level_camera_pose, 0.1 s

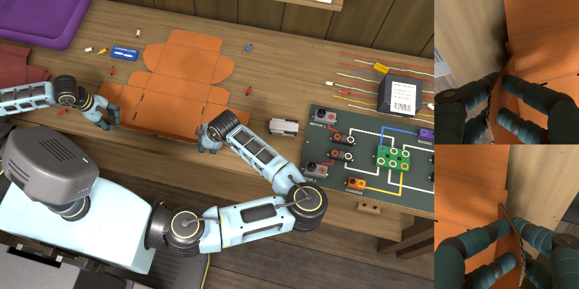R -81 1131 514, -29 93 23, -8 21 -97, 0, tips 18 -3 128, 19 10 131, -19 13 133, -19 3 125. L -387 1130 595, 36 93 4, 42 -20 89, 0, tips 18 2 128, 19 -10 133, -19 -13 133, -19 -3 124. Base. Camera 1181, -4 91 40, 100 4 0
R480783379471593523492521403000t500500500i500500500m500500500r500500500 L403783399536593504542480589000t500500500i500500500m500500500r500500500 B500500500

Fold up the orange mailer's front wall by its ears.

R479782382473596513530521407000t500519488i501464471m501463478r501527476 L406782402529596498572480566000t500480487i501540469m501535481r501472474
